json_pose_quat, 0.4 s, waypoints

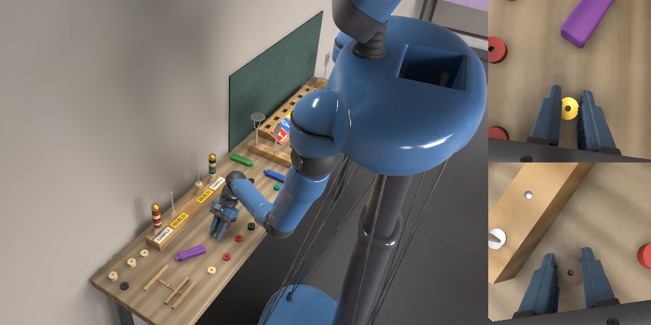R 282 -543 19, 42 27 -87, 55 -84 0, 28. L 427 44 21, 15 48 -87, 96 -29 1, 21. Base. Camera -54 1046 1296, 27 -72 -64, -93 -38 3
{"right": {"position": [0.282, -0.543, 0.019], "rotation": [0.074, -0.926, -0.277, -0.247], "gripper": 0.028}, "left": {"position": [0.427, 0.044, 0.021], "rotation": [0.152, -0.775, -0.576, -0.210], "gripper": 0.021}, "base": [0.000, 0.000, 0.000]}

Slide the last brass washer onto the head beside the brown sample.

{"right": {"rotation": [0.074, -0.926, -0.277, -0.246], "gripper": 0.001}, "left": {"position": [0.466, 0.048, 0.101], "rotation": [0.055, -0.863, -0.467, -0.186], "gripper": 0.000}}
